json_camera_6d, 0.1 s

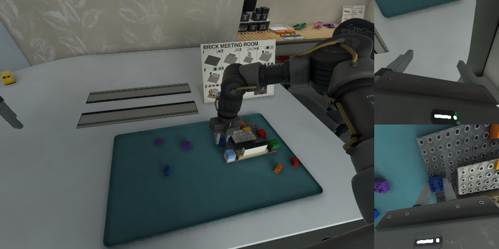R 145 65 722, 0 71 70, 97 -18 19, 30. L -410 40 354, 0 71 70, -19 69 -70, 110. Base. Camera 583, 0 -71 -70
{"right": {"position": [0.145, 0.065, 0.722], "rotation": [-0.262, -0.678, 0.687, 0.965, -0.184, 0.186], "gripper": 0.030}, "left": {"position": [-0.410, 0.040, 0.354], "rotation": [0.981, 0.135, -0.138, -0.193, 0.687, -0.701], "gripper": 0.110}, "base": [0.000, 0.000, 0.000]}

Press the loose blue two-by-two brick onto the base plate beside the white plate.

{"right": {"position": [0.145, 0.067, 0.723], "rotation": [-0.262, -0.672, 0.692, 0.965, -0.183, 0.188], "gripper": 0.042}, "left": {"position": [-0.409, 0.040, 0.354], "rotation": [0.981, 0.135, -0.138, -0.193, 0.686, -0.701], "gripper": 0.110}, "base": [0.000, 0.000, 0.000]}
